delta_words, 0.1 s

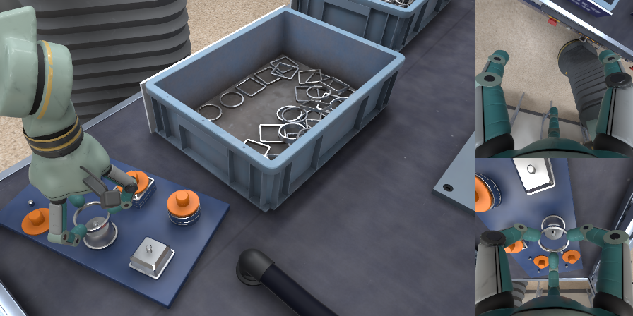R -210 479 338, 0 100 -1, -95 -1 -31, 44, tips 0 -31 133, 26 14 133, -25 14 132. L 97 168 1254, 0 100 0, 22 0 -98, 142, tips 0 82 147, 71 -41 147, -71 -41 147. Base. Camera 546, 0 73 69, 100 0 0

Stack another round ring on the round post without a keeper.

R left 1 down 15 ccw 1 close 15t500514493i480488487m520491487 L right 0
